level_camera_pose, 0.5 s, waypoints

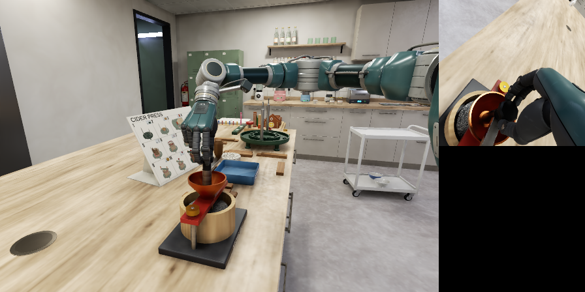R -33 195 583, 2 100 1, -26 1 -97, 30, tips 16 24 124, 24 68 125, 5 68 124, -10 43 56, -22 42 51. Base. Camera 415, 0 27 96, 100 1 0
R492549396502600501474501403030t500500500i500500500m500500500r500500500l500500500 B500500500

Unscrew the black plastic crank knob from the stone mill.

R491548395502600500577499436014t502536486i498484496m500487495l501499501
